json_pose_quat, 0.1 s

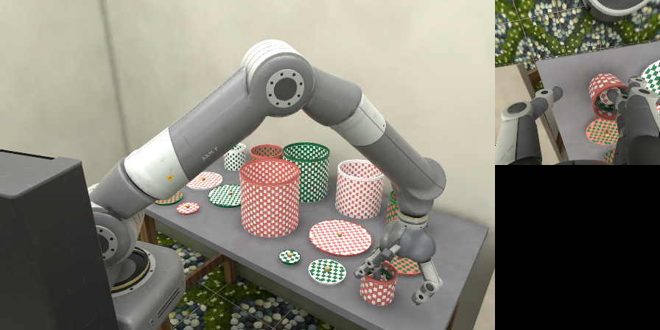R 402 -519 85, -1 -2 -100, 50 87 -2, 83, tips 0 -39 175, 30 99 176, 0 67 179, -30 86 180. Base. Camera -372 -455 718, 84 35 -41, 37 -93 -3
{"arm": {"position": [0.402, -0.519, 0.085], "rotation": [0.004, -0.258, -0.966, 0.012], "gripper": 0.083, "thumb": [0.000, -0.039, 0.175], "index": [0.030, 0.099, 0.176], "middle": [0.000, 0.067, 0.179], "ring": [-0.030, 0.086, 0.180]}, "base": [0.000, 0.000, 0.000]}

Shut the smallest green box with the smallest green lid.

{"arm": {"position": [0.402, -0.519, 0.100], "gripper": 0.084, "index": [0.030, 0.105, 0.172], "middle": [0.000, 0.068, 0.179]}}
